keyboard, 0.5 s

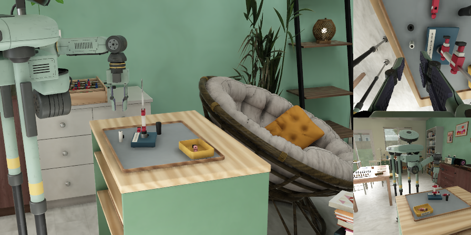R -239 457 1802, 0 100 -8, 100 0 -1, 30. Base. Camera 615, -1 27 96, 100 2 0

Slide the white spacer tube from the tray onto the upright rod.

> a1 f67 w1 i3
